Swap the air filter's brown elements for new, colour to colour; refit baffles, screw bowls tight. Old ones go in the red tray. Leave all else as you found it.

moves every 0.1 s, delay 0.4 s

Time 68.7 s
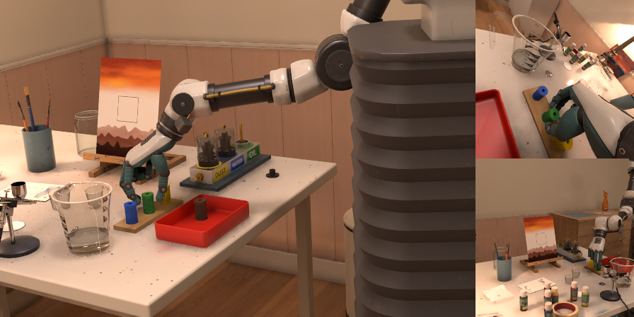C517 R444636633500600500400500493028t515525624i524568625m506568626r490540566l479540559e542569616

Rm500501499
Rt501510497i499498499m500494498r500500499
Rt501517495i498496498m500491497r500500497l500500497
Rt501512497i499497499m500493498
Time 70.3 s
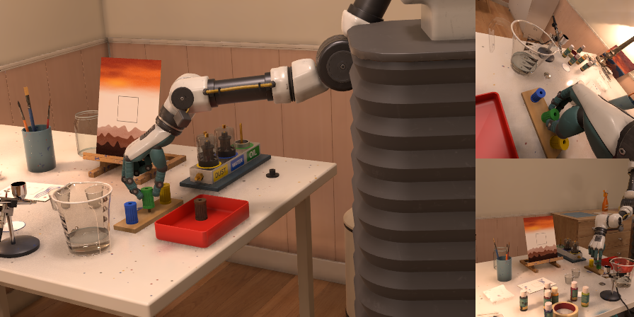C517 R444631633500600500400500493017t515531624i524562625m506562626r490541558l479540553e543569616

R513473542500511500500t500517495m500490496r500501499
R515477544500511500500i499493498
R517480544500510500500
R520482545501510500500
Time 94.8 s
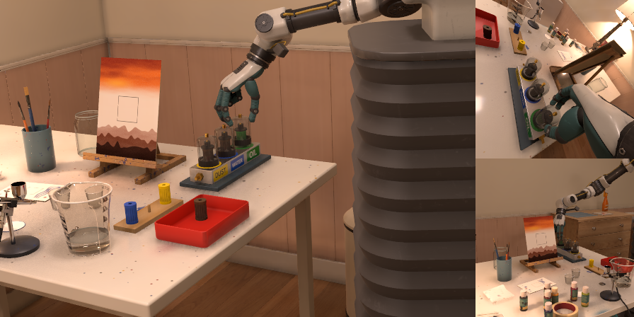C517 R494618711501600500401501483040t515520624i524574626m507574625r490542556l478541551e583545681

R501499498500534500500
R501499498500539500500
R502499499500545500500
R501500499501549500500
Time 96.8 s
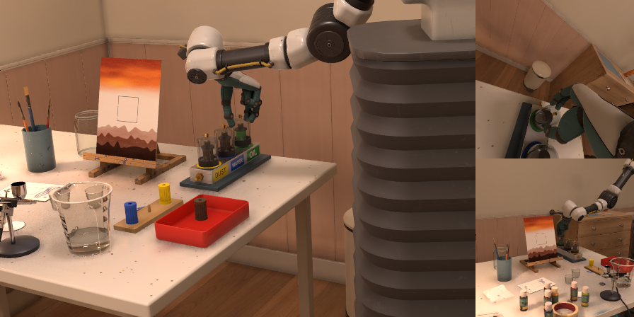C517 R494619710500600500575500566040t516519624i524574626m507573625r490543556l478542551e543560650

R501498499500474500500
R501497500500457501500i500502500m500502500r500500501l500500501
R502497500500448501500t500500499r500498503l500499504
R501497499500445500500t500501500r500499506l500499503
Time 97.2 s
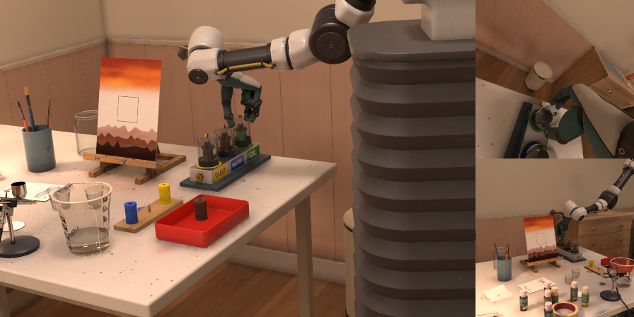C517 R494619710501600500571500570044t515517624i524576626m506576625r490542556l478542551e544561650

R500498499500444500500r500499504l501498505
R499498499500444501500l500500503
R499498499500444501500r500501504l500500503
R500498499499445501500r500500504l500500502
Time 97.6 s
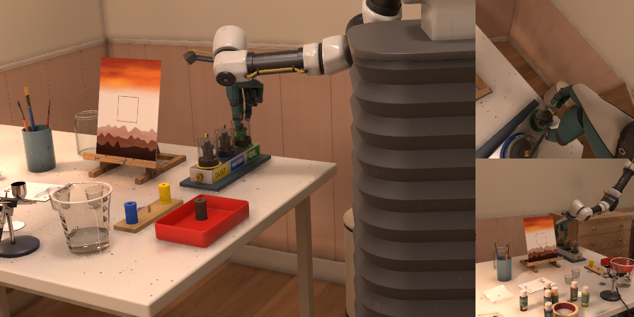C517 R494619710501600500506500600049t515515624i524579626m507578625r490540559l478541554e567567654

R500498499499451501500r500501503
R499498500500458501500r500500502
R499497500500462501500i500499500l501500501
R499497500499466500500
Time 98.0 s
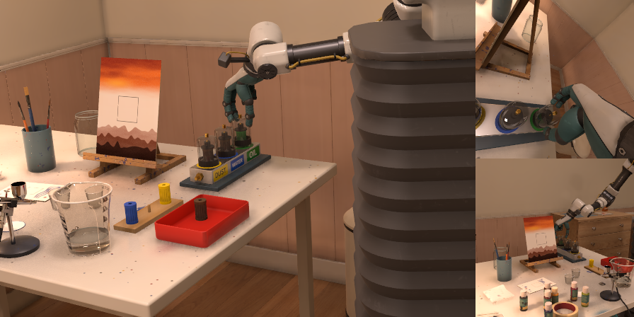C517 R494619710501600500439500579048t515515624i524579626m507578625r490541563l478540557e583562663

R500498500499468500500
R500499500500469500500l500499501
R499498500500468500500
R499498499500467500500
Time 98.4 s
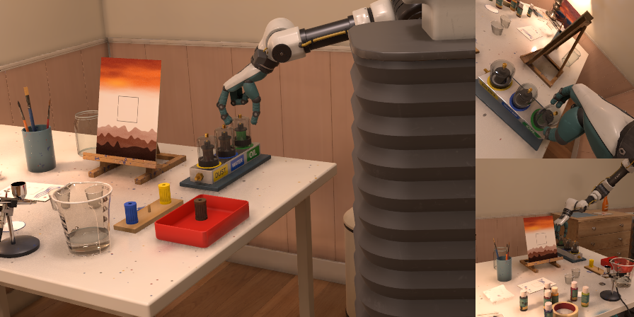C517 R494619710500600501404500528048t515515624i524579626m506579625r490541566l479540559e591551675

R500497499500467500500
R500498499500466500500
R500498498500464500500
R500498498500464500500
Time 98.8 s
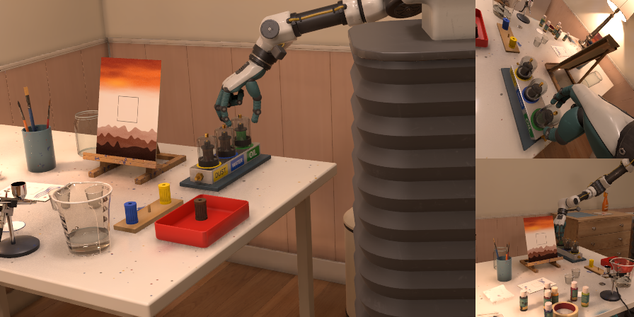C517 R494619711501600500402501482048t515515624i524578626m506579625r490541566l479539560e586545681

R500498499500466500500
R500498497500478499500
R501498497500491499500
hold
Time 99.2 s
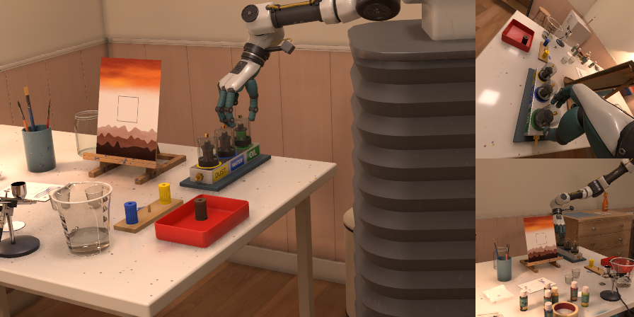C517 R494619711500600501423500437048t515515624i524578626m506579625r490541566l479539560e572545681

R502497499
hold
hold
R501498499500502500500t500505500i500494500m500495500
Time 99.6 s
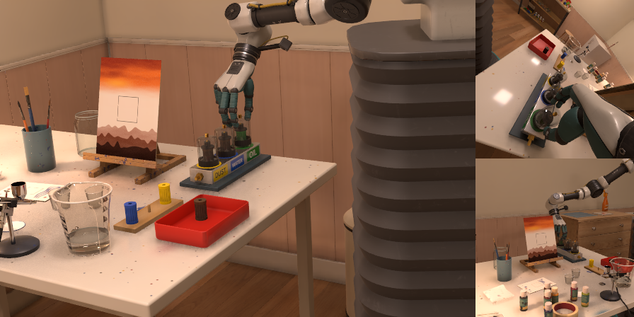C517 R494619710500600500442500418048t515515624i524578626m506579625r490541566l479539560e557545677

R501498499500507500500
R501498499501520500500t500505500i500494500m500495500
R502498500501533500500t500501500i499498500m500499500
R502498499500538500500t501508499i499495499m500496499r500500499l500501499
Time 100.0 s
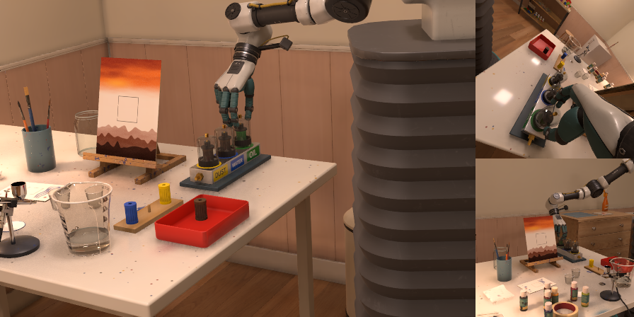C517 R494619710500600500442500418048t515515624i524578626m506578625r490541566l479539560e557545677

R502499499500536501500t502516497i498491498m500492498r500500497l501500497
R501499499500534501500t503520496i498488498m499489497l501500497
R501499498500533500500r500500497l501500497
R501498498500533500500t503520496i499487498m500488497r500500497l501500497
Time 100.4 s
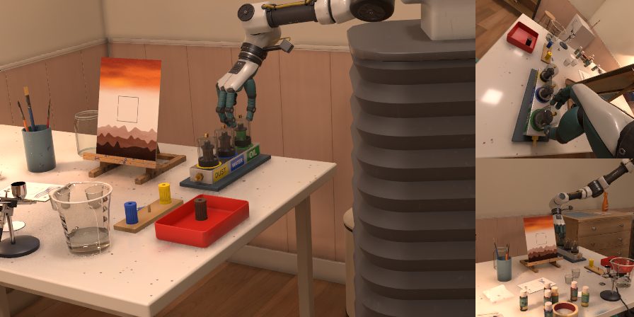C517 R494618711501600501418501442043t514518625i524576626m507576626r490541566l479539560e569546680

R501499498501533500500m500489497
R501499499501531500500i499487497r500500497l500500498
R501498498500532501500l500500498
R500498498500535501500r499500497l500500498
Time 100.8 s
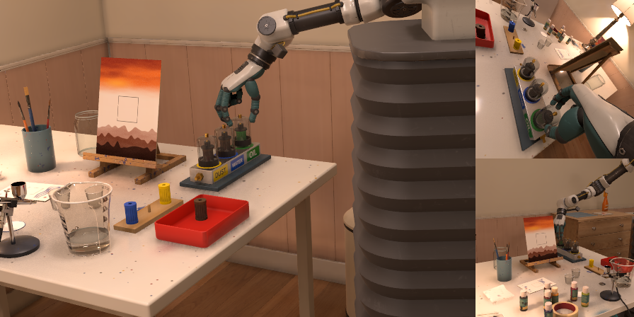C517 R494619710501600500400501495040t514520624i524575626m506575626r490540562l479539556e587545681

R500498499501538500500
R500498499501542500500
R500499499501549500500r500501498l500501499
R500499499501554500500
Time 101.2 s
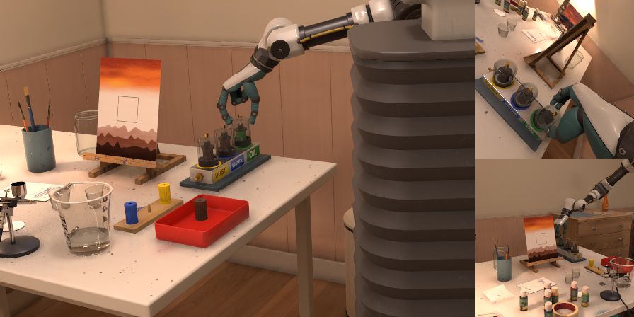C517 R494619710500600499406500535040t514520624i524575626m506575626r491540559l479539554e590550677

R500498499501557499500
R500498499500557499500r500502499l500501499
R500499499501557499500
R500498499501557499500
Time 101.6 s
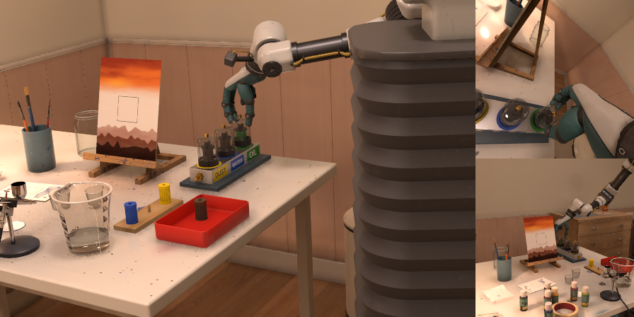C517 R494619710500600500447500585040t515520624i524574626m506574626r490541557l479540552e586561665

R500498499501558499500
R500498499501550499500
R501498499501529499500
R501498499500510500500
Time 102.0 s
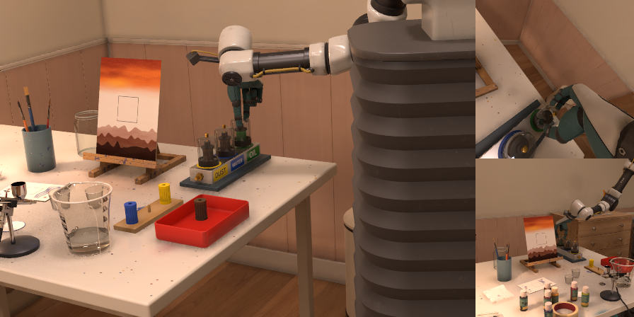C517 R494619710500600500537501593040t515519625i524574625m506573625r490543556l478541551e558566651

hold
hold
hold
hold
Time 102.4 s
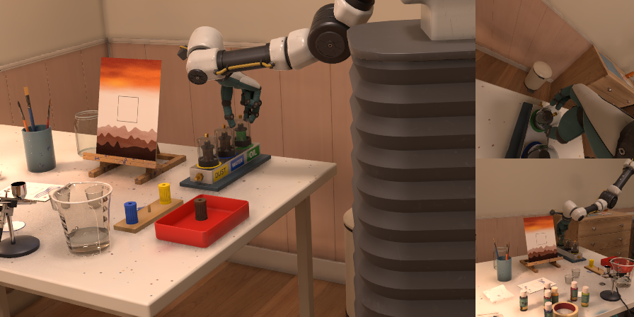C517 R494619710500600500575500566040t514519624i524574625m506574625r490543556l478541551e543560650

R500498500
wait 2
R500499500500499500500t503514497i499493499m500494498l500501500
R500499500500498500500t501503500i500498500m500498500l500501500
R500498500501494500500t500499500i500502500m500502500l500499500
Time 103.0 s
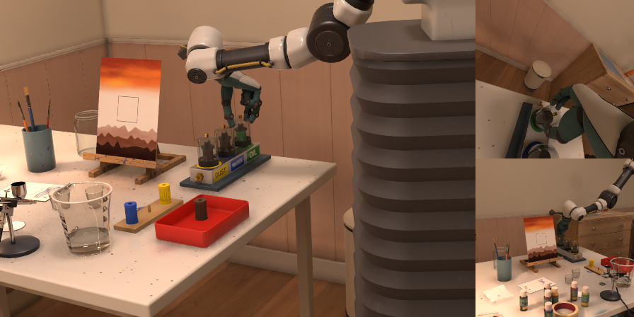C517 R494619710500600500575500566040t514519625i524574625m506573625r490543556l478541551e543560650

R500498500501487500500t500497500i500504500m500504500l500499500
R501499499500470500500t500497500i500504500m500504500
R501499499500454500500
R502498499500446500500r500498502l501499502
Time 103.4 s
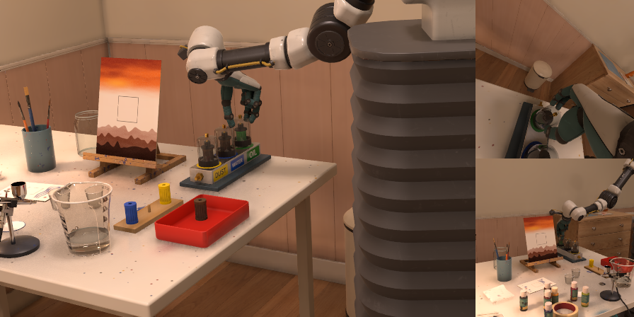C517 R494619710500600500572500569042t514517625i524575626m506574626r490543556l478541551e544561650

R502498499500445500500t501500500r500497503l501498503
R501498498500445500500r500499506l501499505
R500498498500445500500r500500505
R500499499500445501500r500499503l501499503
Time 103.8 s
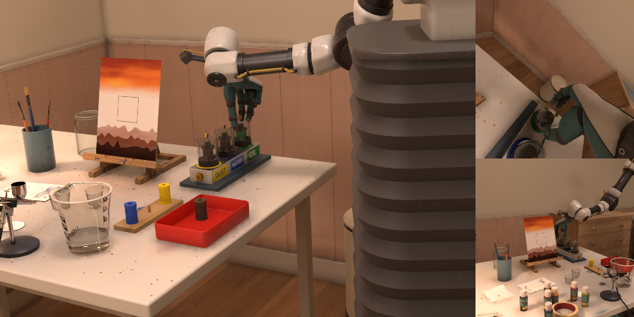C517 R493619711500600500531500595049t514515625i524578626m506578626r490543556l478541551e556566651

R500499499499446501500r500499503l500500502
R500498499499452501500r500500502l500500502
R499497499499459501500r500500502
R499498499499463500500r500500502l500500502
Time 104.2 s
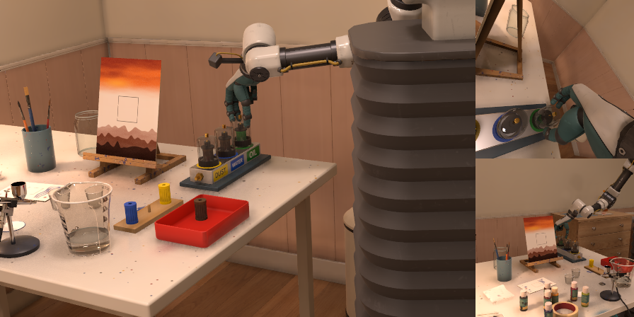C517 R494619711501600501452500588049t515514625i524578626m506578626r490541562l479539556e579565660

R500498500500466500500
R500498500500468500500
R500498500499468500500
R500498499499468500500
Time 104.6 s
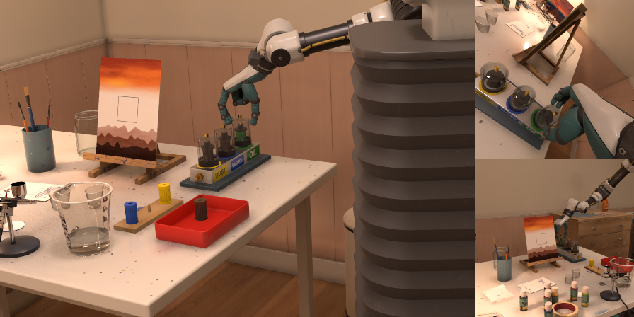C517 R494619710501600500405501532049t515514625i524578626m506578626r490540565l478539559e590551675

R499498499500467500500
R499498498500467500500
R500498498500466500500
R500498498500465500500
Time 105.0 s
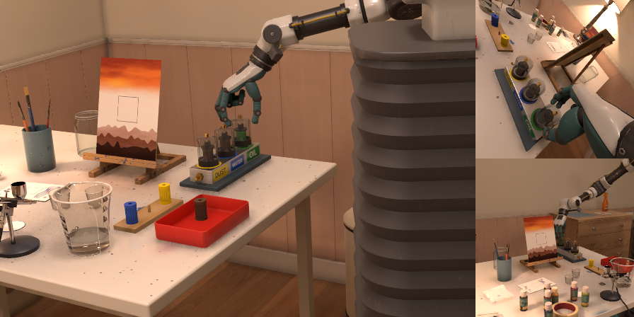C517 R494619711501600500401501486049t515514625i524579626m506578626r490540566l478539560e585545681

R500498499500464500500
R500498498500467500500
R500498497500480500500
hold
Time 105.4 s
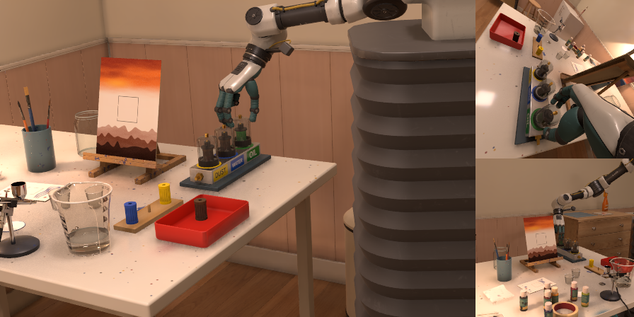C517 R494619711500600501416501445049t515514625i524579626m506578626r490540566l478539560e575545681

hold
hold
hold
hold
